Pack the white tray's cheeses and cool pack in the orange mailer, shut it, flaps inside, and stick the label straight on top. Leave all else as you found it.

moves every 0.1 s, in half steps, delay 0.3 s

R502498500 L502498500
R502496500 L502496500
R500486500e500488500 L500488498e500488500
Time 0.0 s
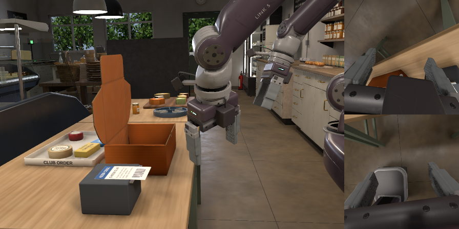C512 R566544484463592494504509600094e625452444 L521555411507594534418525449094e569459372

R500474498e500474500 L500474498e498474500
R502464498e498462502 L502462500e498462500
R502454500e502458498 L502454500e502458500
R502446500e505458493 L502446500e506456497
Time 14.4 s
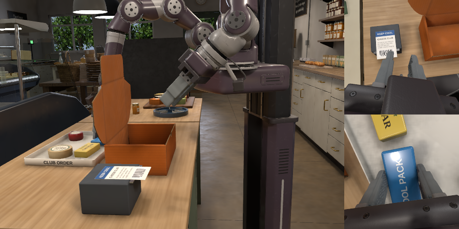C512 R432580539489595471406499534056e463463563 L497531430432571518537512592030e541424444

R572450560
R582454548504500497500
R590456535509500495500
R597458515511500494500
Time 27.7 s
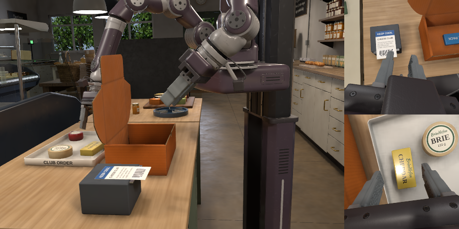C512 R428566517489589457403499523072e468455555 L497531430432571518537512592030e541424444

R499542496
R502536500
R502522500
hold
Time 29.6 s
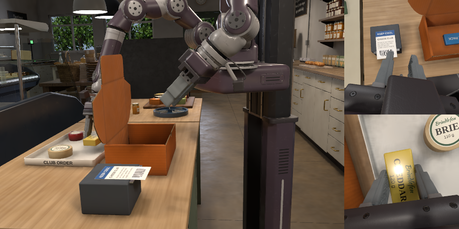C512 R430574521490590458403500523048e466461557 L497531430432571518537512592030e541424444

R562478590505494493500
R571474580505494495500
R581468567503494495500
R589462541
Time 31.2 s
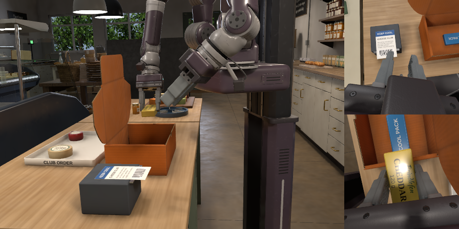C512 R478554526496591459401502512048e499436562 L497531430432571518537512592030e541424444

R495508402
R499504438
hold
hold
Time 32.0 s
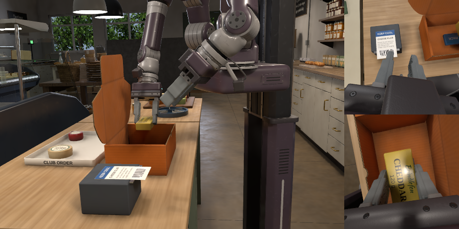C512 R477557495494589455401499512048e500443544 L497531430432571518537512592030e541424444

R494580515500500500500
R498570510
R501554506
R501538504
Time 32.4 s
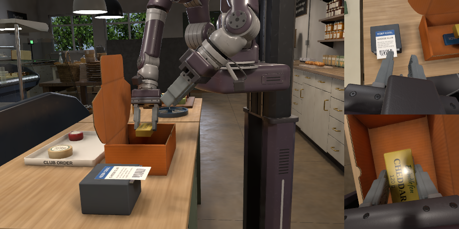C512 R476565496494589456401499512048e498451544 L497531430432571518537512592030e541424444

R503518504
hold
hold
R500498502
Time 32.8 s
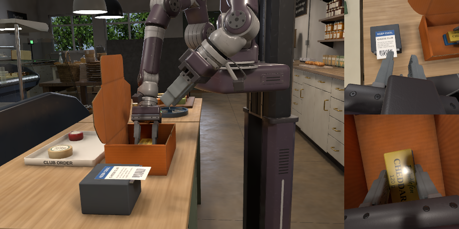C512 R476578497494589456401499512048e497462543 L497531430432571518537512592030e541424444

R500500502500500500540
R500500502500500500540
R500498502500500500540
R500498502500500500540
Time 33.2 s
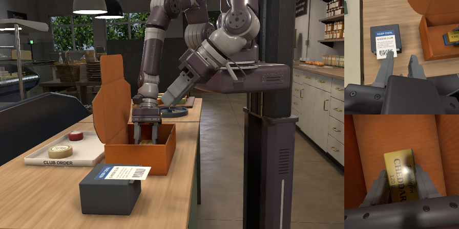C512 R476579497494589456401499512048e497463543 L497531430432571518537512592030e541424444

R502498502500500500540
R502498502500500500520
hold
hold
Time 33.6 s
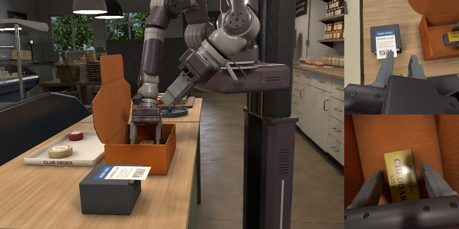C512 R476579497494589456401499512087e497463543 L497531430432571518537512592030e541424444

hold
hold
R502462510
R503426522
R510412541
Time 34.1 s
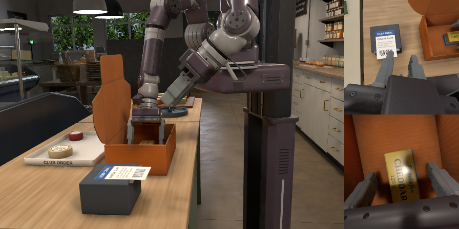C512 R476579497494590456401499512094e497463542 L497531430432571518537512592030e541424444

R517416560
R523430582503500493500
R527446595506500489500
R526458605510500484500
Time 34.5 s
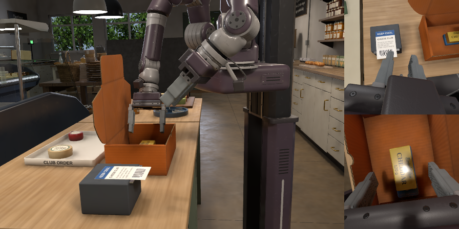C512 R477564504493589456401499512094e499451547 L497531430432571518537512592030e541424444

R523470608514502484500
R511482610512504484500
R495494610508504487500
R464510598503506491500
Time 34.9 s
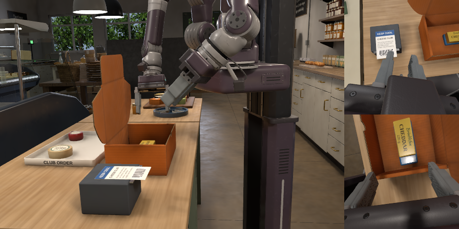C512 R482553524500592460401506513094e500436559 L497531430432571518537512592030e541424444

R435524579499506496500
R413536554498508498500
R399542530494510503500
R396542508489510508500
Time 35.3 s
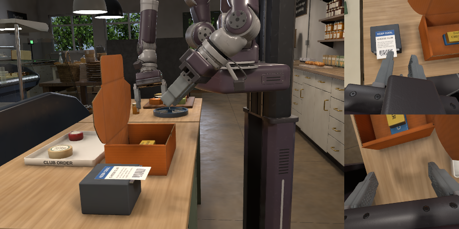C512 R477553546506593463402513517094e492432570 L497531430432571518537512592030e541424444

R394536494485510510500e444558517
R391532478480512515500e449556510
R393526464476514518500e464560503 Le500502500
R397514447471516521500
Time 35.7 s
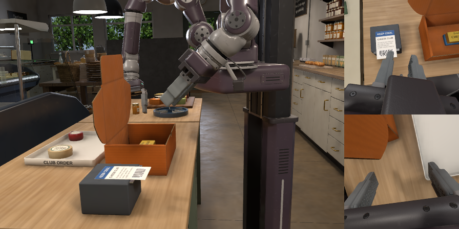C512 R456562551502590457403513522094e477442577 L497531430432571518537512592030e541424444

R401502432467516525500
R405496423464516528500
R411492419464516528500
R415490422476510518500
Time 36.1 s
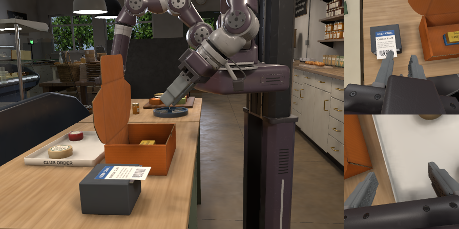C512 R434567541487580441405507530094e468455577 L497531430432571518537512592030e541424444

R419492421
R421494421
R426496424
R454494452
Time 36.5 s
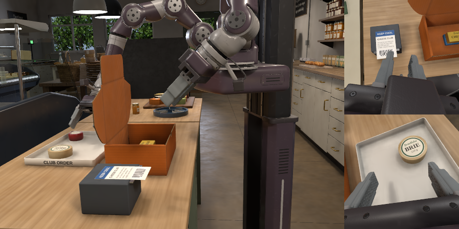C512 R415566524472564429407500536094e465467571 L497531430432571518537512592030e541424444

R483494484
R498494500
hold
R500504498
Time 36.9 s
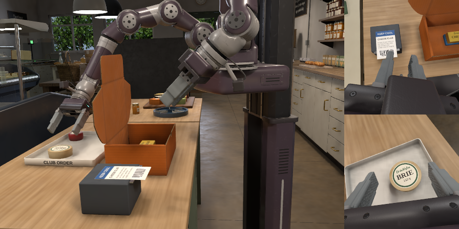C512 R403565511472564429407500537094e461473563 L497531430432571518537512592030e541424444

R494526485
R490548475
R490552475
R491548483
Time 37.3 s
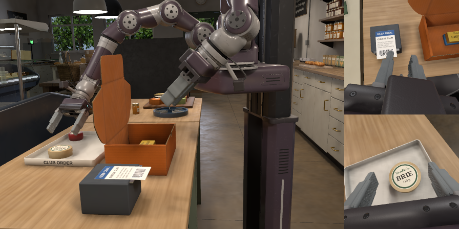C512 R403566510471564429407499537094e461474563 L497531430432571518537512592030e541424444

R497542490
R499534496
R502520500
hold
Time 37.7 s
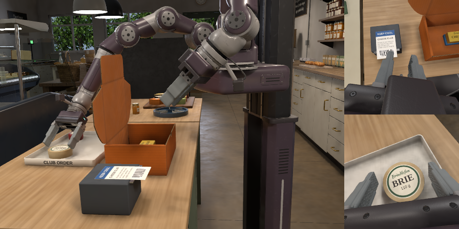C512 R400577505472564428407500537094e459485559 L497531430432571518537512592030e541424444

R500498500
hold
R500498502498500500483
hold
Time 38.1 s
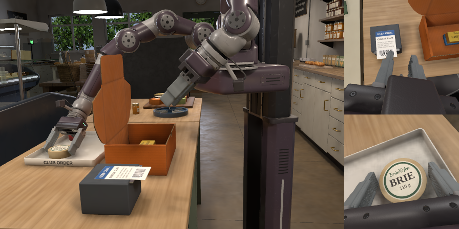C512 R400581505471564428407500537094e459490559 L497531430432571518537512592030e541424444

hold
hold
R502498502
hold
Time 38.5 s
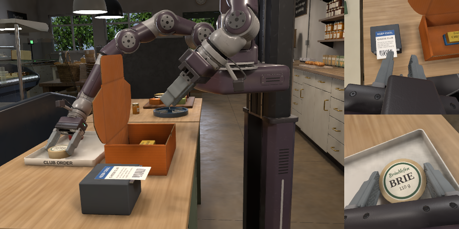C512 R400581505471563428407500537079e459491559 L497531430432571518537512592030e541424444

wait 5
R512468512504502497500
R524442527505502495500
R542442550512502486500
R560462572519502477500
R568474585522502472500
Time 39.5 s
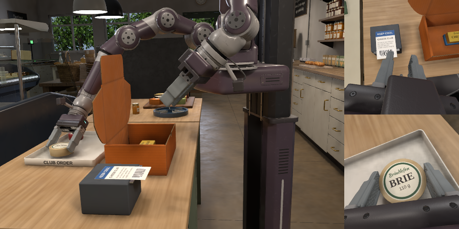C512 R402577506471565429407500538079e459488559 L497531430432571518537512592030e541424444

R572484586520500473500
R576488588518500475500
R580488587517500477500
R583488582513500482500
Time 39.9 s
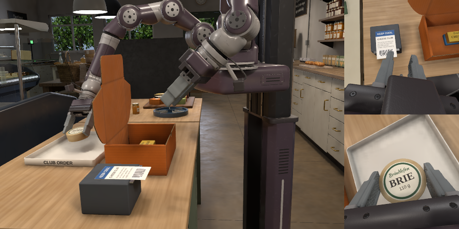C512 R414570521481577439409509540079e461469564 L497531430432571518537512592030e541424444

R587486578510498484500
R589484569508498487500
R595482562506496487500
R599478550504496489500
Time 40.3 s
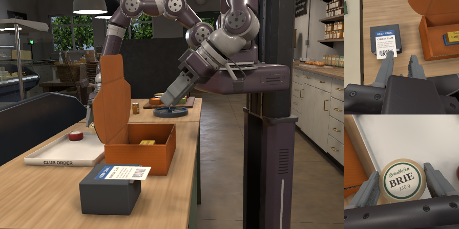C512 R430568539492585448411518542079e464457572 L497531430432571518537512592030e541424444

R602472535503496493500
R603468513499494496500
R606464492496492499500
R601462470492492501500
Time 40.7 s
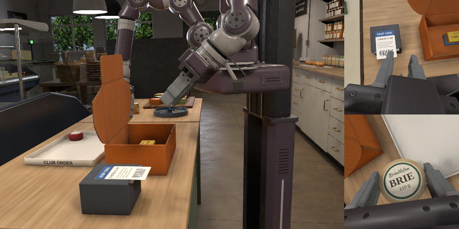C512 R450564551500587451412523541079e471449579 L497531430432571518537512592030e541424444

R589462450491492505500
R574468430489490508500
R558476414487490510500
R534486402484488513500
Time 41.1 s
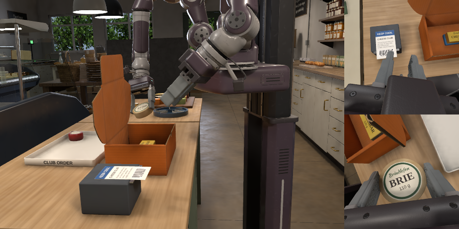C512 R471556548501586448410523536079e482440579 L497531430432571518537512592030e541424444

R514494393480488517500
R498500391479488519500e516530445 Le500500498
R488502393477486522500
R484502397475486524500
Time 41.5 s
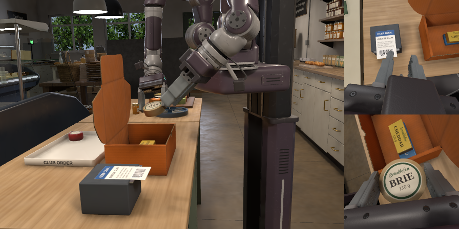C512 R481553528498580440405517527079e495438569 L497531430432571518537512592030e541424444

R485502399475486524500
R487502401483490519500
R487504399489496510500
R486506397
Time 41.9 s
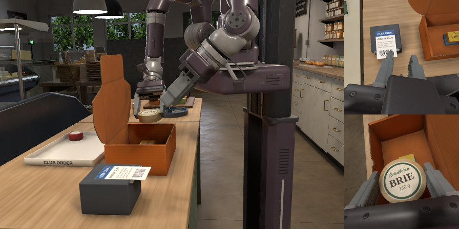C512 R479553504492569428401505516079e497446558 L497531430432571518537512592030e541424444

R485506403
R491502439498500502500
hold
hold
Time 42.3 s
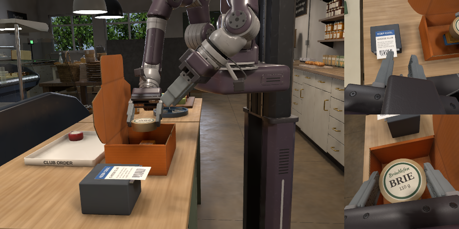C512 R476555482491564423401500512079e498454547 L497531430432571518537512592030e541424444

R503496504
R500502500
R494532489
R491564479
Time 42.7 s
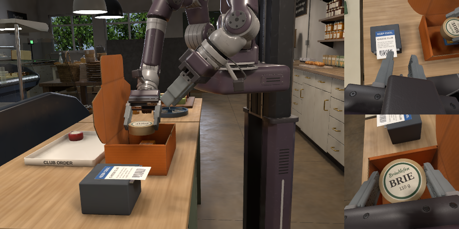C512 R475555477490563423401499512079e499456543 L497531430432571518537512592030e541424444

R491576479
R494572485
R497562494
R500554500500500500500
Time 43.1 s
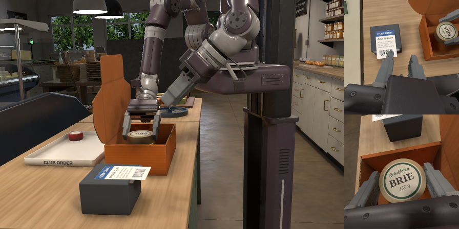C512 R474565473490563423401499512079e497462539 L497531430432571518537512592030e541424444

R500540502
R503528504
R502514502
hold
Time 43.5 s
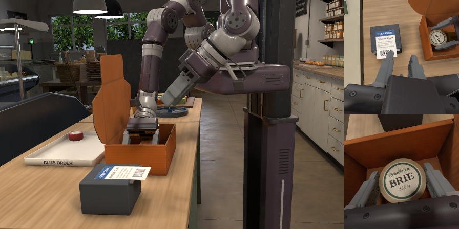C512 R473578472491563423401500512079e494476535 L497531430432571518537512592030e541424444

hold
hold
R501498504500500500515
hold
hold
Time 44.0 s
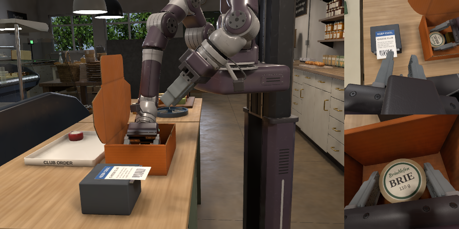C512 R473581472490563423401499512079e493480535 L497531430432571518537512592030e541424444

hold
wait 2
R502464512
R504430524
R509416543
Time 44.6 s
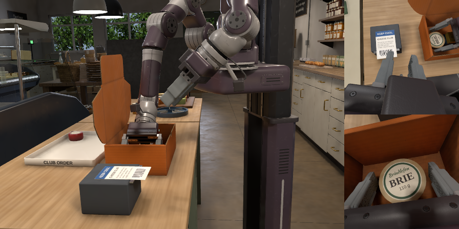C512 R473581472490563423401500512094e493480535 L497531430432571518537512592030e541424444

R513420561
R520430578501502496500
R522444590506506489500
R523458600515514479500
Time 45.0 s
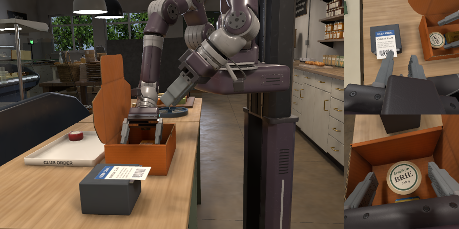C512 R474568478490563423401499512094e495468539 L497531430432571518537512592030e541424444

R524468604520522473500
R522476606522524472500
R519480608524524474500
R511484610523524478500
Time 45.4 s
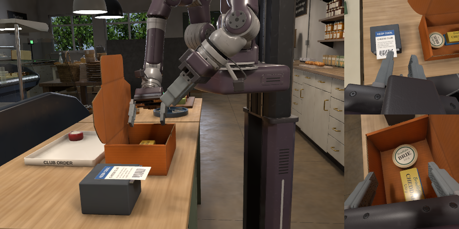C512 R478557498491570429402508520094e497452551 L497531430432571518537512592030e541424444

R503488615522524483500
R493492614520524487500
R480498610519524491500
R461504601517524495500
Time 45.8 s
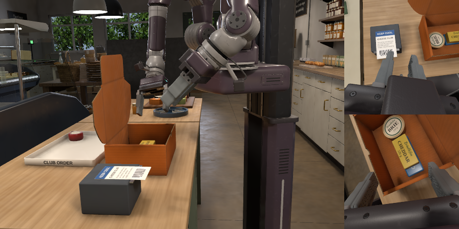C512 R481553521492581442410519540094e499439561 L497531430432571518537512592030e541424444

R443510594516524498500
R428516582514524502500
R416522570511524506500
R406524557510526511500
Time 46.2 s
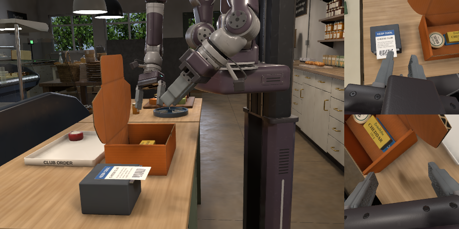C512 R475553543488588455420518557094e496434572 L497531430432571518537512592030e541424444

R400524548506526515500
R397524538503524520500
R392524533501526522500
R390522523498526525500
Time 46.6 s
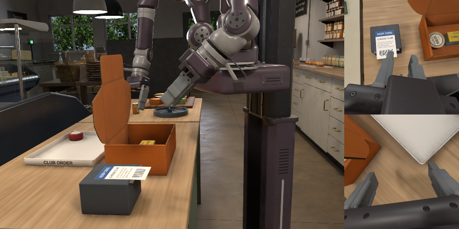C512 R456557557476590464431511571094e489438578 L497531430432571518537512592030e541424444

R389518513494528527500
R386512497491528532500e488562490 Le500500498
R390506484489526532500
R391506474488522528500
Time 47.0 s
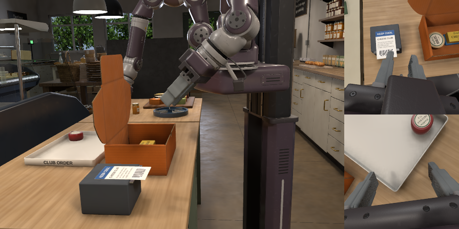C512 R433563562456584468444502583094e484448580 L497531430432571518537512592030e541424444

R403504472491516520500
R439502483494508511500
R479498495
hold
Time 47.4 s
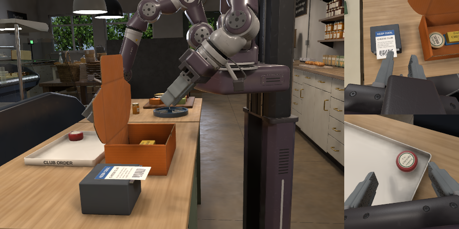C512 R409565558436571471459500591094e480462577 L497531430432571518537512592030e541424444

hold
R496510501502500500478
R488524498502500498500
R485528496501500496500
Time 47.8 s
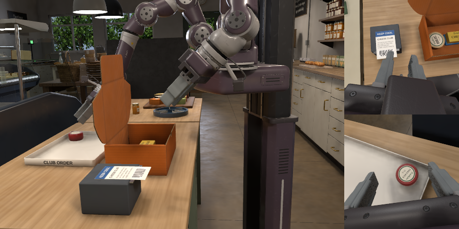C512 R404565557433569471460500592094e478465576 L497531430432571518537512592030e541424444

R487526496
R489526496502500498500
R491526497501500496500
R491526497
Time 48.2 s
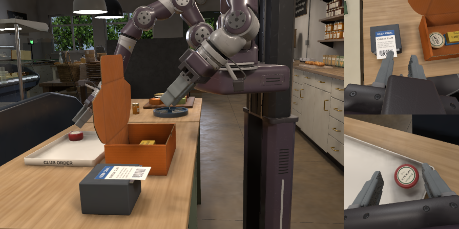C512 R401570556435570472460500592072e475469575 L497531430432571518537512592030e541424444

R494528499
R496530499
R498528500
R500516500
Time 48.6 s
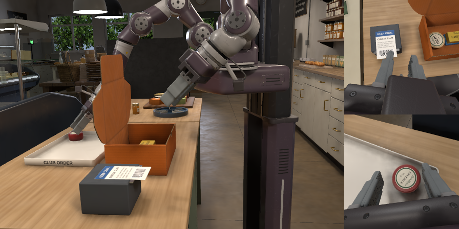C512 R399576555437572472460500592072e472475574 L497531430432571518537512592030e541424444

hold
R502498502
hold
R502498502500500500483
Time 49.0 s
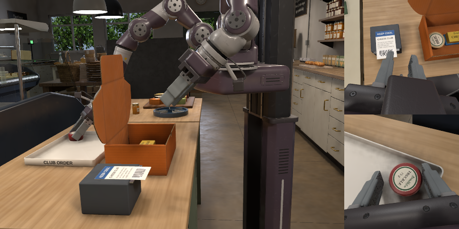C512 R398581554436572472460500592072e470480574 L497531430432571518537512592030e541424444

hold
hold
hold
hold
hold
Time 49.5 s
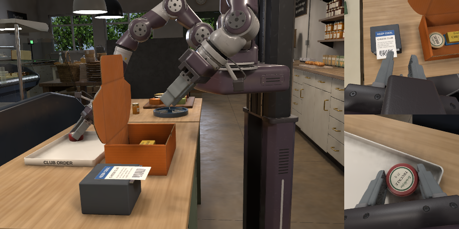C512 R398581554436572472460500592057e471480574 L497531430432571518537512592030e541424444

R519470503502498498500
R539444504501492494500
R565440504502482488500
R588452505503474481500
R600458505501470480500
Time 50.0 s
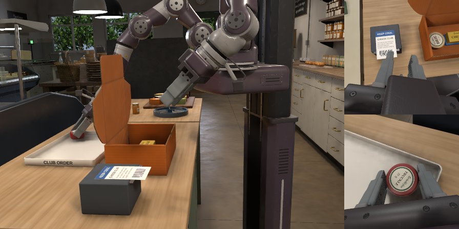C512 R401577555438573472459500591057e472477574 L497531430432571518537512592030e541424444

R608462504499468480500
R611466501499468482500
R613468499498468484500
R613470495496470488500
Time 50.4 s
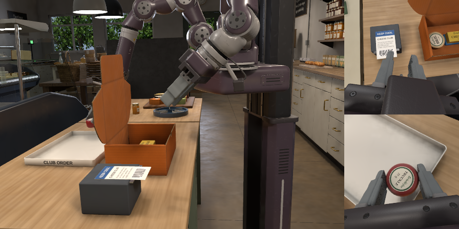C512 R420567555453580463443505582057e475460577 L497531430432571518537512592030e541424444

R612470491495470491500
R613472487495470491500
R612472479493472493500
R606474468493472497500
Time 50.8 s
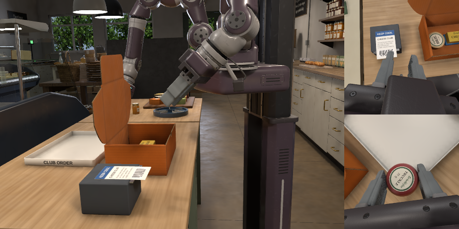C512 R443561555470584454427511568057e481448581 L497531430432571518537512592030e541424444

R602476454492472499500
R585482432490472502500
R564488415491472505500e513496450
R540494403491474509500e501504437
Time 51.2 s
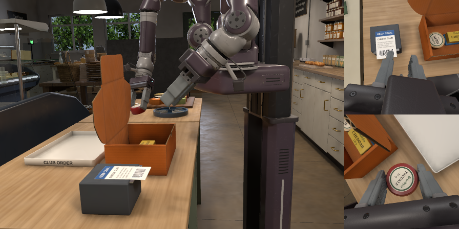C512 R466555549483583446416516551057e490441581 L497531430432571518537512592030e541424444

R519498396490474512500e504514435 Le499500496
R503500390490474514500
R498500391490476516500
R494502392491476520500
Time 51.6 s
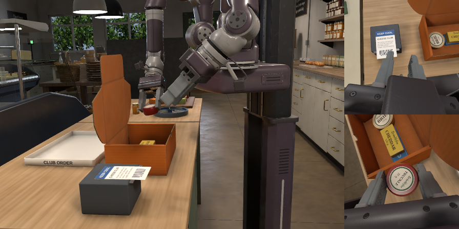C512 R478554530490579439407513533057e494440571 L497531430432571518537512592030e540424443

R494502392491480520500
R491502390494488513500
R492502392
R492502392
